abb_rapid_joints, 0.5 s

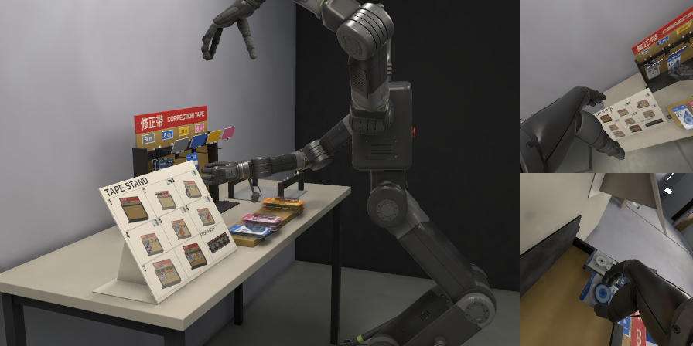R joints 50 24 -71 93 -29 -34 -3, 613 1 155, 98 -15 -12, 15 99 3, 44, tips 16 16 124, 23 75 125, 6 75 125, -10 43 56, -22 42 51. L joints 7 127 32 94 121 -83 22, 370 365 567, 0 0 -100, -100 0 0, 96, tips 15 12 123, 21 -106 124, 4 -106 125, -13 -107 122, -28 -104 102. Torso joints 289. Base. Camera -78 1749 542, 26 -95 -19, -97 -26 -1
T_ROB_R: MoveAbsJ [49.7,23.5,-70.9,92.8,-29.0,-33.9,-2.8], vmax, fine, tool0;
T_ROB_R: g_MoveTo 43.7;
T_ROB_R: Set_thumb [15.8,16.4,124.4];
T_ROB_R: Set_index [23.5,75.2,125.5];
T_ROB_R: Set_middle [5.8,75.0,125.2];
T_ROB_R: Set_ring [-10.3,42.9,55.7];
T_ROB_R: Set_little [-22.0,42.2,50.8];
T_ROB_L: MoveAbsJ [7.5,127.4,32.4,93.6,120.9,-83.2,22.3], vmax, fine, tool0;
T_ROB_L: g_MoveTo 96.0;
T_ROB_L: Set_thumb [15.0,12.0,123.1];
T_ROB_L: Set_index [21.1,-105.6,124.2];
T_ROB_L: Set_middle [4.0,-106.2,125.3];
T_ROB_L: Set_ring [-12.6,-106.9,121.5];
T_ROB_L: Set_little [-28.2,-104.4,102.2];
Set_torso [288.8];
Set_base [0.0,0.0,0.0];

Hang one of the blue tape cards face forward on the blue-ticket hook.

T_ROB_R: MoveAbsJ [47.6,19.8,-66.2,82.5,-44.2,-25.5,5.0], vmax, fine, tool0;
T_ROB_R: g_MoveTo 28.7;
T_ROB_R: Set_thumb [15.8,42.4,118.4];
T_ROB_R: Set_index [22.6,62.0,122.5];
T_ROB_R: Set_middle [6.3,62.9,121.2];
T_ROB_R: Set_ring [-10.6,43.2,55.6];
T_ROB_R: Set_little [-21.3,41.4,51.4];
T_ROB_L: MoveAbsJ [7.4,127.3,32.3,93.8,120.8,-83.1,22.3], vmax, fine, tool0;
Set_base [0.1,0.0,0.0];
